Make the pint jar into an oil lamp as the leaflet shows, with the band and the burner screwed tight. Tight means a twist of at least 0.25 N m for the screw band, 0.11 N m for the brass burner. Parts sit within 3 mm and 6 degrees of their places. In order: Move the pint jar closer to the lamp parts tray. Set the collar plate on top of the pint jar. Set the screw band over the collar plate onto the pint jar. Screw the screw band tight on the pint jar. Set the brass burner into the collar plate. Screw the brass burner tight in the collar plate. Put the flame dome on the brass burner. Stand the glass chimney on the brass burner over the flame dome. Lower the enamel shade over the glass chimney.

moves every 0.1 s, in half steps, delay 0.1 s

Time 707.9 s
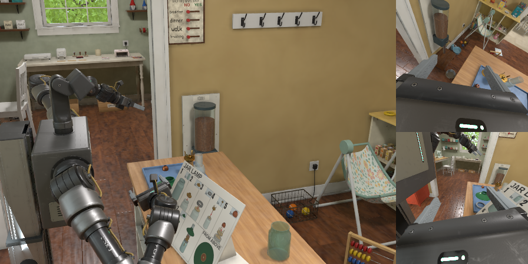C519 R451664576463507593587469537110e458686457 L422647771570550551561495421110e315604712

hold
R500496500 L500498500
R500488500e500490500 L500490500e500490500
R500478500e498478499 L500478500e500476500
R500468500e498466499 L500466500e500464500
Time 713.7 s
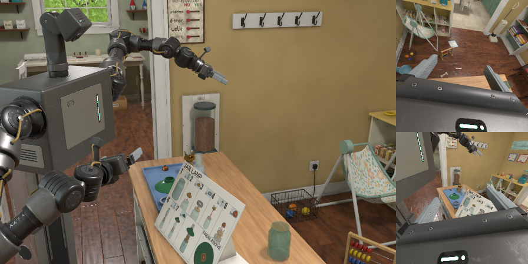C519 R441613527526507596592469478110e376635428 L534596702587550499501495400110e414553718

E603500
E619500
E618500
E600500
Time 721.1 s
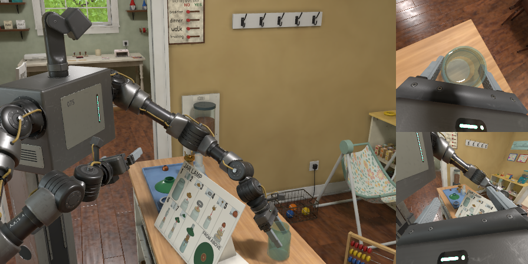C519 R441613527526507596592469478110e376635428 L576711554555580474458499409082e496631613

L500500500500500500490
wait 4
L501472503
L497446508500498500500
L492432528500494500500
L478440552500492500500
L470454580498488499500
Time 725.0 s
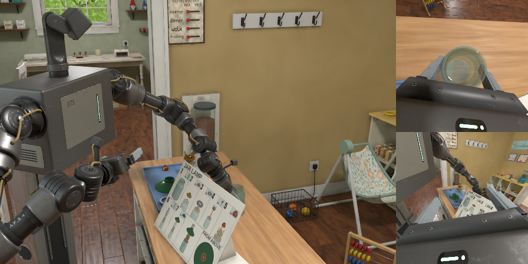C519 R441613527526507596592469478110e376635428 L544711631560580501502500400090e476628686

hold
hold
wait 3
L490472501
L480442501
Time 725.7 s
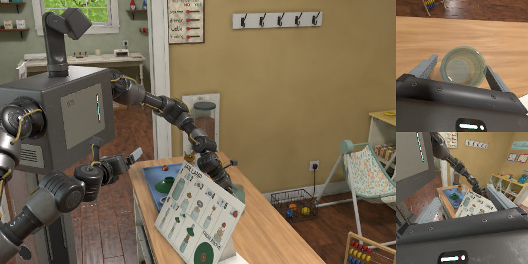C519 R441613527526507596592469478110e376635428 L544711631560580501502500400110e476628685

L472422506
L467424514500500500460
L463432536500502500460
L457446556499504502460
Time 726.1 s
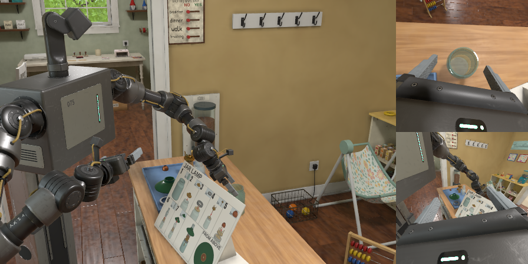C519 R441613527526507596592469478110e376635428 L540699632561580501502500400110e475621691

L450458577501504503460
L447464594501504503473
L443472604502506501500
L443478606500506500500
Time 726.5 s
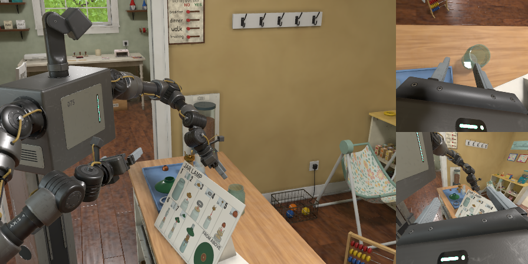C519 R441613527526507596592469478110e376635428 L531689644560580500500500400056e466606705

L443484611499506502500
L445486612499508502500
L446486610500508500500
L445486612500506500500
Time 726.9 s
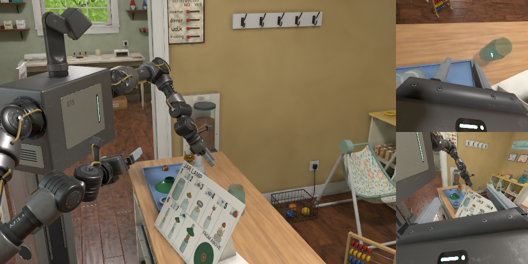C519 R441613527526507596592469478110e376635428 L517684670559581497495500400051e453583715

L446486610500506500500
L446488610500506500500
L446488610500506500500e479452499
L446488610500506500500e478464500
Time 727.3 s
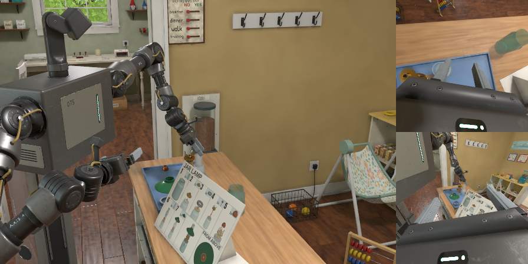C519 R441613527526507596592469478110e376635428 L507682690558581494490500400051e447566715

L445486612502506501500
L443488611502506501500
L445492612500506500500
L447498611500506500500
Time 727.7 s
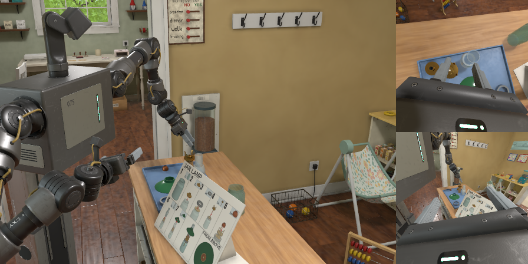C519 R441613527526507596592469478110e376635428 L493679716557581492485500401051e444560715

L452506604500506500500
L459518597500506500500
L472534580
L490550553502502501500
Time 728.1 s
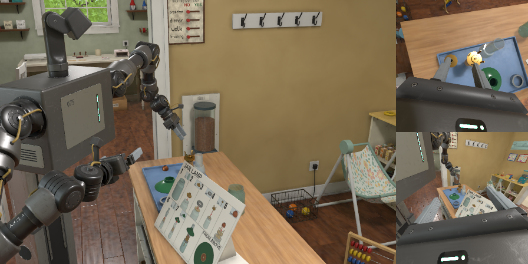C519 R441613527526507596592469478110e376635428 L483679739557582489481500402051e443568717

L508568524
L521578504501500498500
L527586496
L525586495
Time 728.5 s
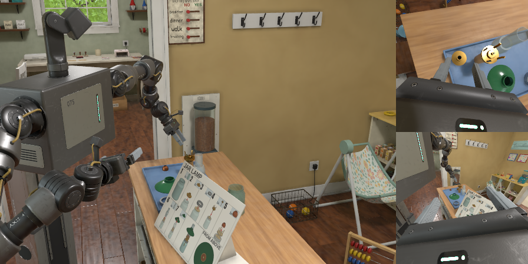C519 R441613527526507596592469478110e376635428 L484692745556582488479500402051e446586717

L522576495
L517560496
L510534499
hold
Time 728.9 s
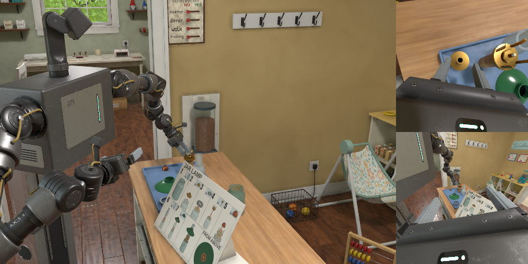C519 R441613528526507596592469478110e376635428 L488708744557581488479500402051e448604714

hold
L498498499
hold
hold
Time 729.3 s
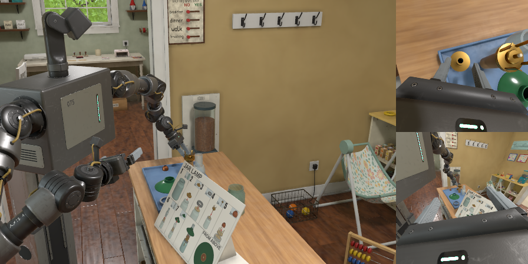C519 R441613527526507596592469478110e376635428 L489710744557581488479500402051e448605714

L510518499
L518538498501500503500
L518546495
L516542498
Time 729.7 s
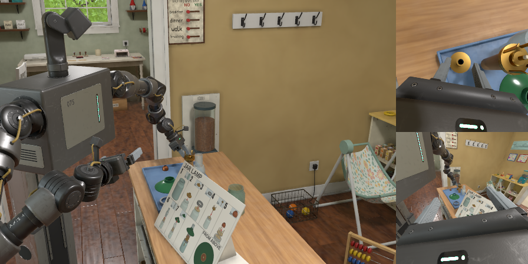C519 R441613527526507596592469478110e376635428 L491713744556582488479500402051e448610712

L513540499
L511536498
L506522499
hold
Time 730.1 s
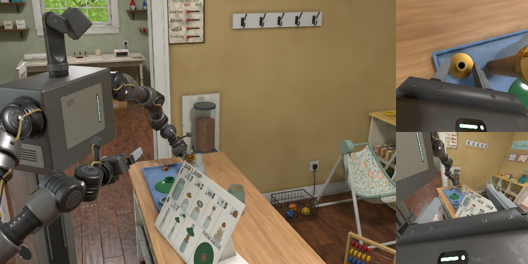C519 R441613527526507596592469478110e376635428 L494722743556582488479500402051e446621709

L502500501
hold
hold
L500500500500500500460
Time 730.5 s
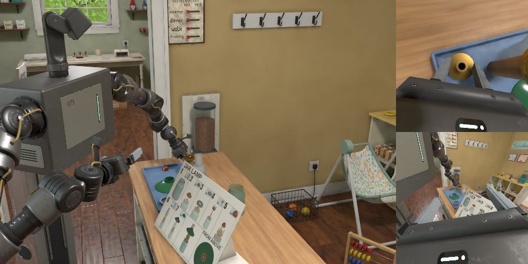C519 R441613527526507596592469478110e376635428 L494723743556582488479500402051e445623708

L500500500500500500460
L498500499500500500460
L498498499500500500460
L500498500
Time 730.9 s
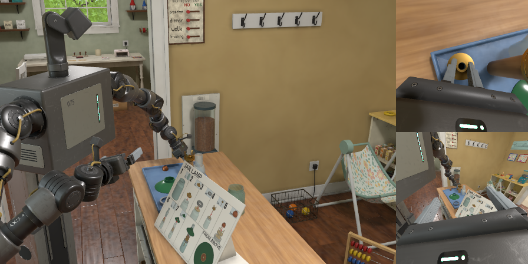C519 R441613527526507596592469478110e376635428 L494723743556582488479500402025e445623708

hold
hold
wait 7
L502470501
L502438501
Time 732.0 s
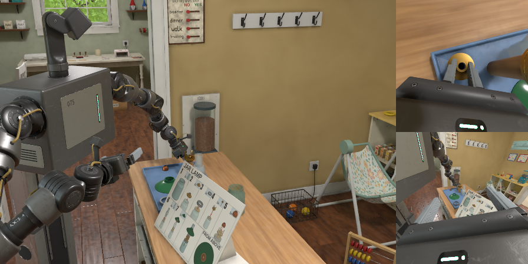C519 R441613527526507596592469478110e376635428 L494723743556582488479500402025e445623708

L502416501
L499414497
L498408499
L498408499
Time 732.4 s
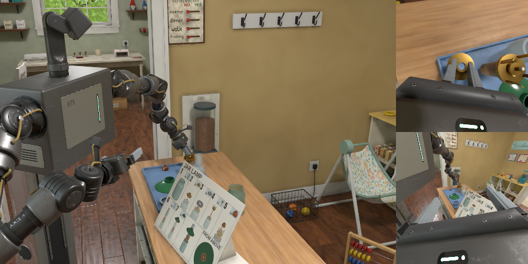C519 R442613527526507596592469478110e376635428 L494710744556582489480501402025e450602714

L500412496
L505416489e476402508
L512426467498498499500
L521442445
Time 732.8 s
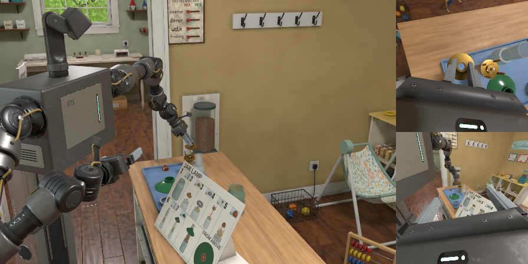C519 R441613528526507596592469478110e376635428 L494690743556582489480500402025e446580717

L533458419500496500500
L539470403499494502500
L543482390499494502500
L542490387500494500500
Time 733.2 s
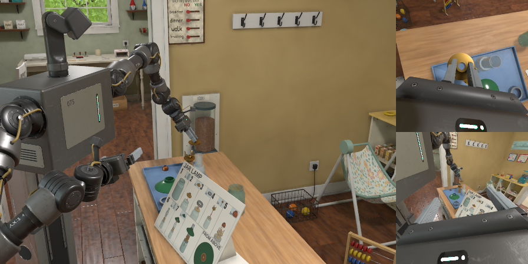C519 R441613527526507596592469478110e376635428 L500680728557582491483500401025e443565717

L543496385500492500500
L542498387500492500500
L543500385499492502500
L544502383499492502500
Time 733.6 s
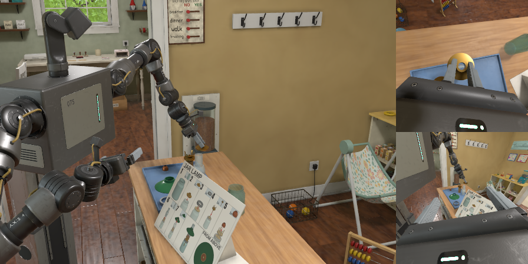C519 R441613527526507596592469478110e376635428 L509679704557582494488501401025e444565716

L545502386500492500500
L544502383500492500500
L544500383500492500500
L545502386500492500500
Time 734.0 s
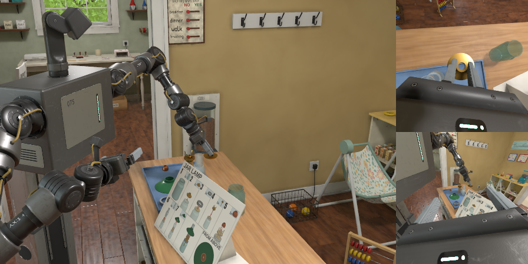C519 R441613527526507596592469478110e376635428 L519680680557582497494500400025e450576716

L544504388500492500500
L541506388500494500500
L536510400502494501500
L533514416502494501500
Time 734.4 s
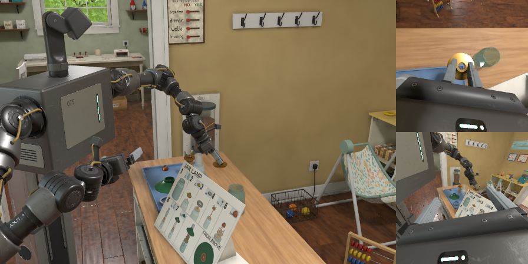C519 R441613527526507596592469478110e376635428 L527680659557582499499500400025e461596709

L522518443
L511522469500498500500
L502516489
L498506499
